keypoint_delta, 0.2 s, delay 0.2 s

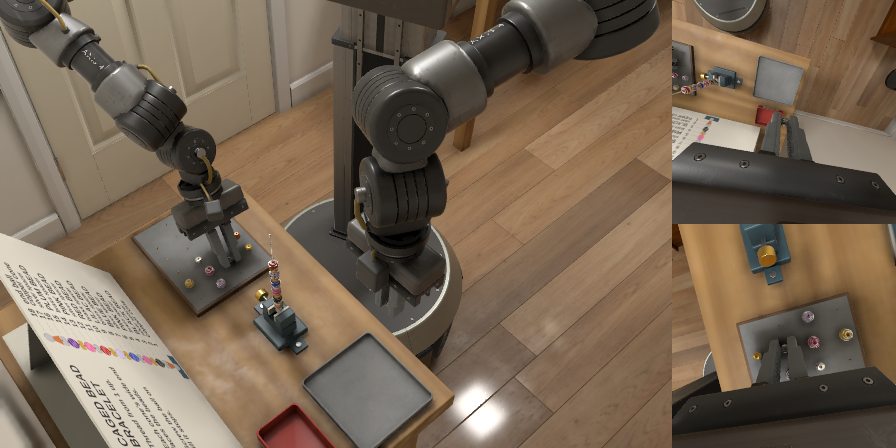R -183 1017 752, 25 91 -32, -79 0 -61, 11. L 63 768 500, -1 100 0, 67 1 -74, 11. Base. Camera 1045, 0 78 63, 100 0 0

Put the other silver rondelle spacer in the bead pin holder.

R500501500511500508489500491 L500500500494500507507500492 B500500500
